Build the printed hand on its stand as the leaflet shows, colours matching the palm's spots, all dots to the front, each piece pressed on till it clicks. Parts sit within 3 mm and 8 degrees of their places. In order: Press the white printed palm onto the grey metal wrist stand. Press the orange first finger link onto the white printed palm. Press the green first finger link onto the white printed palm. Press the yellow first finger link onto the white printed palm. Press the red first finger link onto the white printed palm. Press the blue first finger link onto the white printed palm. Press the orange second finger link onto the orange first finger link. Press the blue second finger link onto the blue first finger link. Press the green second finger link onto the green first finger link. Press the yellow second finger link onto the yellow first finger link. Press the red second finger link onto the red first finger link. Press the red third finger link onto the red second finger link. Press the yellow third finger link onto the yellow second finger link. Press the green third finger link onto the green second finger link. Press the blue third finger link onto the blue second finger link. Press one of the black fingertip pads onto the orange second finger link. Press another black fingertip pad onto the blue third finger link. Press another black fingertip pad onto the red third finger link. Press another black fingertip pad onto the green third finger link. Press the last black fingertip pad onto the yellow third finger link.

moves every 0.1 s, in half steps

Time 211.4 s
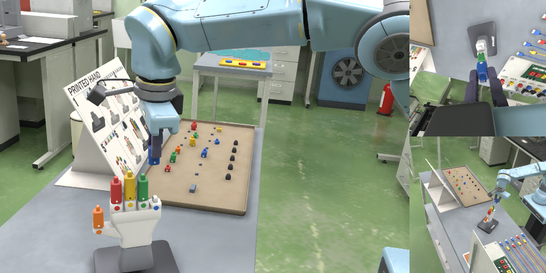C522 R485569410497600508531509405016e563511379

R502500510
R505504515498500501500
R504528514
R502552504
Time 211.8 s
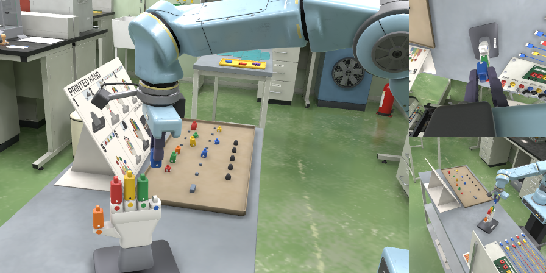C522 R486573413496600507531508405016e563511380

R499560498
R499554498
R500544500
R500534500
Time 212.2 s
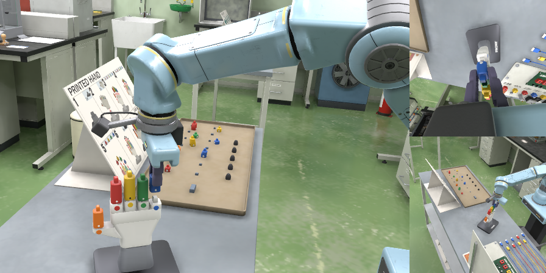C522 R485584413496600507531508405016e560514379

R502520499
R500510500
R500508500
R501510502
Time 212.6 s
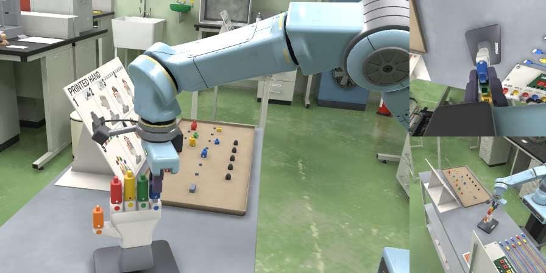C522 R485587413496600507531508405016e560515378

R500516500
R500524500
R500524500
R500524500
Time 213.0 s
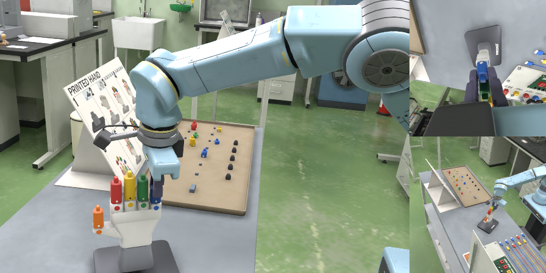C522 R486589413495600507530508405016e559516378

R498526501
R497524499
R499510498
R499496498
R499494498
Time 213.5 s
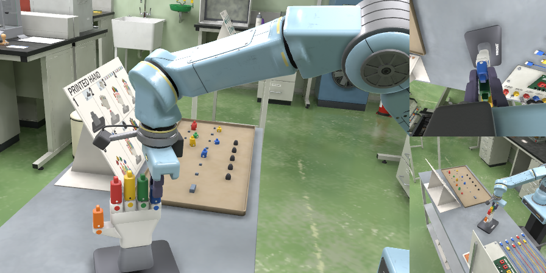C522 R486589413496600507530508405016e559516378

hold
hold
R499494498500500500511
hold
R499494498
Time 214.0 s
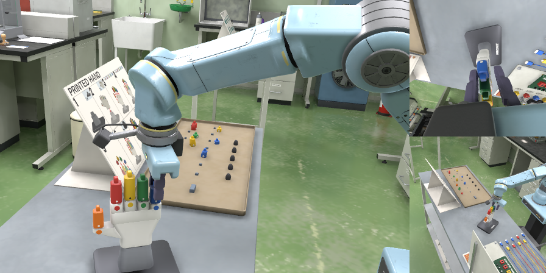C522 R485588413496600508530508405028e559516378

hold
R500498500
R501496502
R502492504
R501484502
